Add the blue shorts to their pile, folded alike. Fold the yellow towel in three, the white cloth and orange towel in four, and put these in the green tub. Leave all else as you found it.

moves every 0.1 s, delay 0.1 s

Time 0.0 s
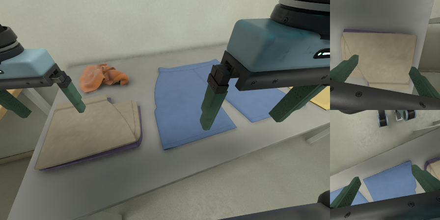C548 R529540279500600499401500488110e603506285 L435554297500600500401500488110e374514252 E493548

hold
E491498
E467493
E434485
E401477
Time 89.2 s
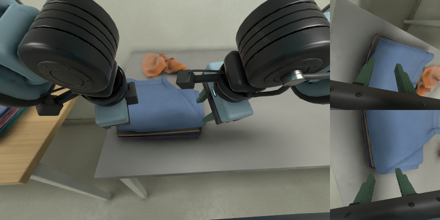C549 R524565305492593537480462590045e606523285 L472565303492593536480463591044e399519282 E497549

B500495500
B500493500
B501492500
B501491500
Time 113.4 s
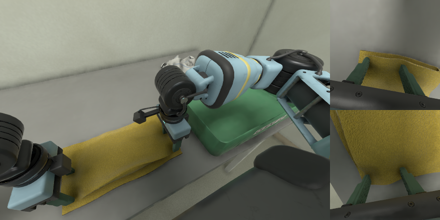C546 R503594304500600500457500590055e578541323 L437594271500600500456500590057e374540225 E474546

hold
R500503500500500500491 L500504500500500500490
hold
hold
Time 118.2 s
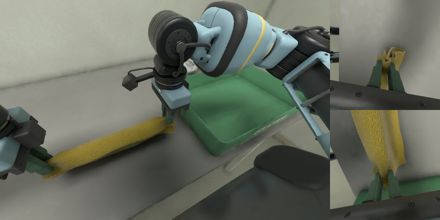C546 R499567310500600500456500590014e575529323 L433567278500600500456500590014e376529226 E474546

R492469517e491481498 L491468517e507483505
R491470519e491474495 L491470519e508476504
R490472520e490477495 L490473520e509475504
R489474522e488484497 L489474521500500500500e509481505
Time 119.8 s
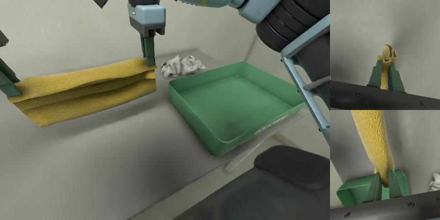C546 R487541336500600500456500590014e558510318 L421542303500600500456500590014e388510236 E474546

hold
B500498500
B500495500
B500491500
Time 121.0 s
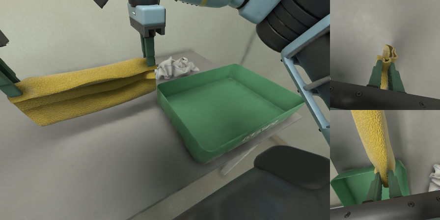C546 R487541336500600500457500590014e559510318 L421542303500600500456500590014e389510236 E474546

B501469501
B500467501
B500466500
L500499499 B500465500
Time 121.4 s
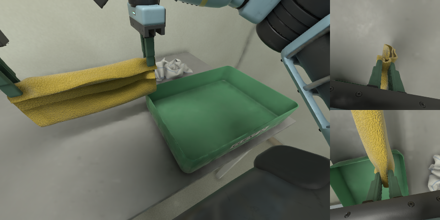C546 R487541336500600500457500590014e558510318 L421542303500600500456500590014e388510236 E474546

B500463501
B500462501
B500462500
R501500500 B501461500
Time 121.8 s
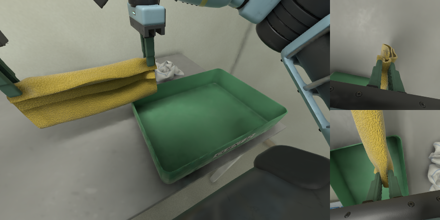C546 R487541336500600500457500590014e556510318 L420542303500600500456500590014e386510235 E474546

B501460501
B500459501
B500460500
B500460500
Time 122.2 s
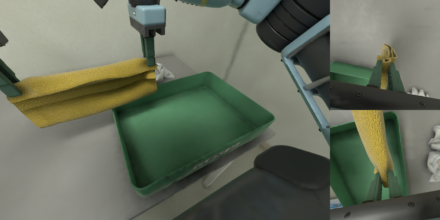C546 R487542336499600500457500590014e558510318 L420542303500600500456500590014e388510236 E474546

B500460501
B500461501
B501462501
B501463500
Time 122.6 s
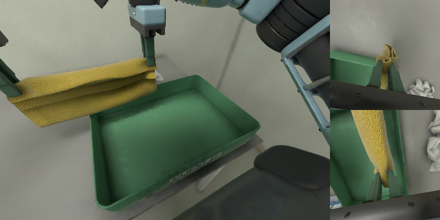C546 R487541336499600500457500590014e557510318 L420542303500600500456500590014e387510235 E474546

B500464500
B500466500
B500467501
B500468501
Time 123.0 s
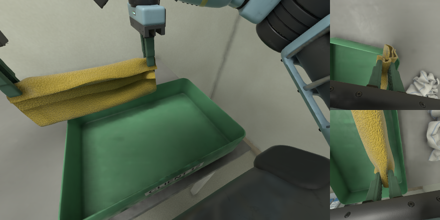C546 R487541336499600500456500590014e559510319 L420542303500600500456500590014e388510236 E474546

B500470501
B500472500
B500475500
B501477500
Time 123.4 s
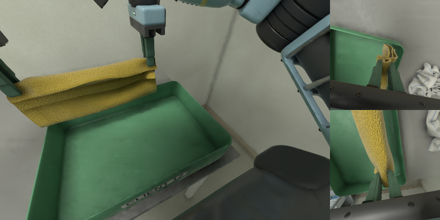C546 R487541336499600500457500590014e558510318 L420542303500600500456500590014e388510236 E474546

B501480501
B500482500
B500485500
B500488500
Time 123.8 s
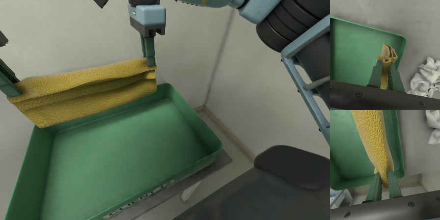C546 R487541336499600500456500590014e558510318 L420541303500600500456500590014e388510236 E474546

B500490500
B500493500
B500496500
hold
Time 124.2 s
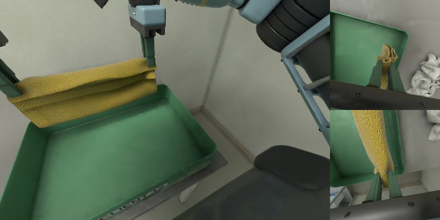C546 R487541336499600500456500590014e558510318 L420542303500600500456500590014e388510236 E474546

hold
hold
hold
L500500500
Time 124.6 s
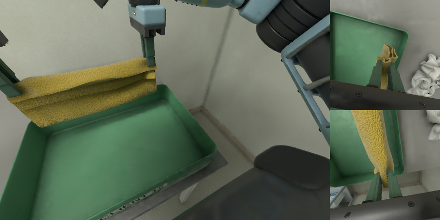C546 R487541336500600500457500590014e559510318 L420542303500600500456500590014e388510236 E474546

hold
hold
R500500500
hold
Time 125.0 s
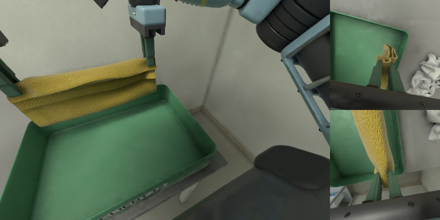C546 R487541336500600500457500590014e559510318 L420542303500600500456500590014e388510236 E474546

E505501
E526506
E556513
E582519
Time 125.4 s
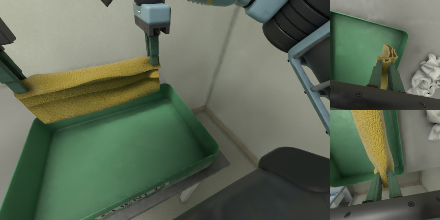C547 R496541336500600500465500594014e566510313 L427541310500600500464500593014e389510246 E479547

E591520
E575517
E546510
hold
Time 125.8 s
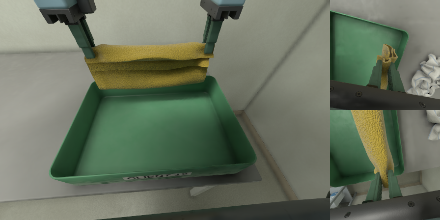C551 R531540332500600500497500600014e590508287 L457540330500600500497500600014e401508281 E498551

hold
hold
hold
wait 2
R501504504 L500504505
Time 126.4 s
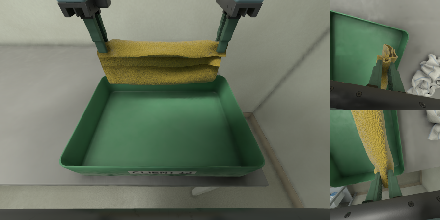C552 R534539331500600500500500600014e591508285 L460540331500600500499500600014e402508284 E500552

R501509509 L501509510
R502515513 L502515515
R502519514 L502519516500501500500
R501521513500501500500 L501520514
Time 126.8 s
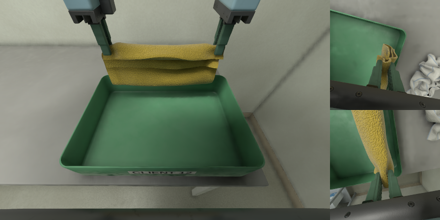C552 R535546337500600500500500600014e590511287 L461546337500600500500500600014e404511286 E500552

R501521510 L501521511
R501521507 L501521508
R501522504 L500523504
R500523500 L500523501e495507500
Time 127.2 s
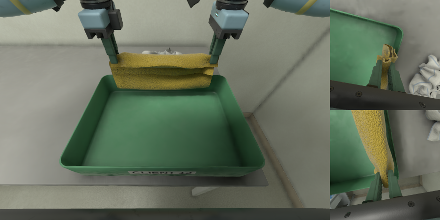C552 R535555339500600500500500600014e590516288 L461555339500600500500500600014e405516288 E500552

R500524498 L499524498
R501523496 L500523496
R500522494 L500522494
R500519490 L500519490
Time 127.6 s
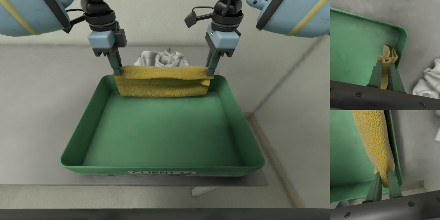C552 R535565338500600500500500600014e593521288 L461565338500600500500500600014e402520288 E500552

R500518485 L500517485
R500516480 L500516480
R500514479e513502494 L499514479
R500513479 L500513479
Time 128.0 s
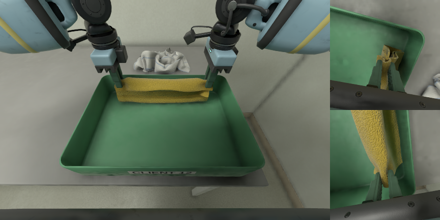C552 R535573329500600500500500600014e598524287 L461573329500600500500500600014e397524286 E500552

R500512479 L500513479
R501513478 L500513479
R501511479 L499511479
R500510478e505504498 L499510477e491501495
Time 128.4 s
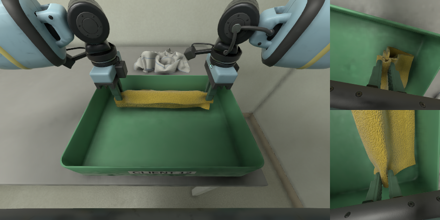C552 R535578320500600500500500600014e603526285 L461578320500600500500500600014e392527284 E500552

R500509478e508503497 L500509477
R500508477e507500495 L500508478
R500507478500500500500e507501496 L500508478
R500504482 L500505482
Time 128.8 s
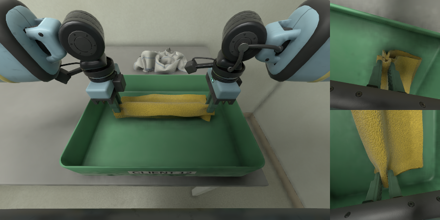C552 R535581310500600500500500600014e606526282 L461581311500600500500500600014e388527282 E500552

R500503487 L500503487
R500502494
L500500498
hold
